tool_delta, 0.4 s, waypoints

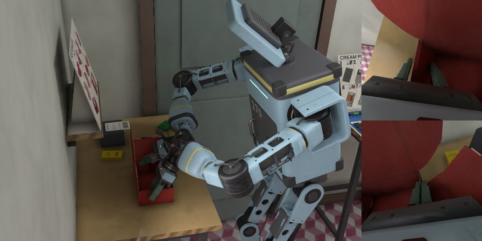R -161 1036 1453, -87 47 -13, -15 -1 99, 2. L -107 1042 1260, -54 81 -23, -17 16 97, 47. Base. Camera 1089, 0 50 87, 100 0 0

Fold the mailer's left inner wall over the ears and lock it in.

R495501502500502499502 L495497510509506507454 B500500500
